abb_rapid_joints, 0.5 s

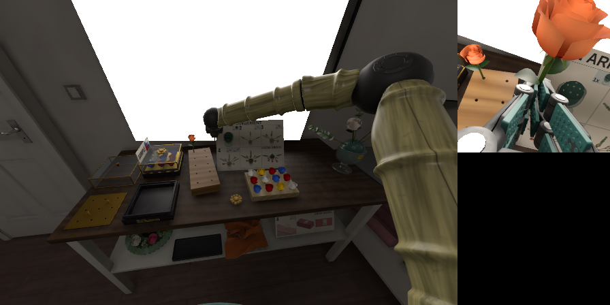R joints 122 7 61 93 66 50 -91, 873 209 1027, 75 20 -63, 24 -97 -2, 4. Torso joints 527. Base. Camera 138 14 1395, 82 13 -55, 16 -99 0
MoveAbsJ [122.3,6.9,60.7,92.6,66.4,49.5,-90.8], vmax, fine, tool0;
g_MoveTo 3.9;
Set_torso [526.8];
Set_base [0.0,0.0,0.0];

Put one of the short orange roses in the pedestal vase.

MoveAbsJ [126.4,16.4,59.1,104.2,63.3,59.3,-74.0], vmax, fine, tool0;
g_MoveTo 0.0;
